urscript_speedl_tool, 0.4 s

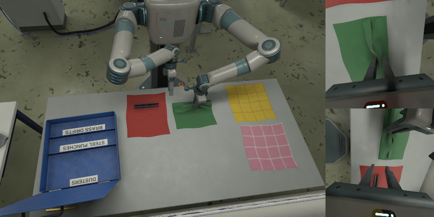R 88 1064 661, 5 91 -42, 10 -42 -90, 41. L 252 1140 610, 0 100 -1, -16 1 99, 21. Base. Camera 2045, 3 89 45, 100 -4 0

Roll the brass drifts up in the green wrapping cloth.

speedl(in_tool([0.000, 0.001, 0.001, 0.00, 0.00, 0.00]), a=5) # right
rq_move(173) # right
speedl(in_tool([0.000, -0.001, -0.019, 0.00, 0.00, 0.00]), a=5) # left
rq_move(214) # left
set_base([0.000, 0.000, 0.000])
